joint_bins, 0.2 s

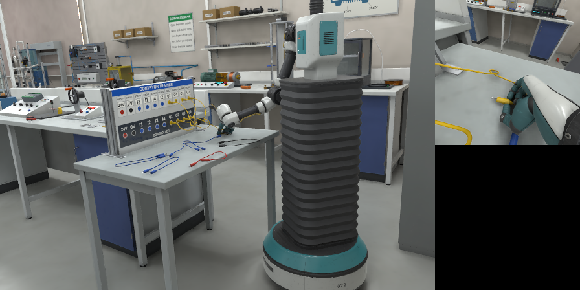R joints 13 2 61 -41 -90 155, 398 -397 775, 31 -37 -87, -77 -64 0, 3, tips 18 34 105, 18 60 107, 7 44 71, -10 42 60, -21 40 55. Torso joints 432. Base. Camera 922 1668 1256, -23 -94 -25, -97 25 -6

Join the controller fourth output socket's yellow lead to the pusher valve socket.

128 128 127 128 129 128 27 128 127 128 127 129 128 127 128 128 128 128 130 128 128 128 128 128 128 128
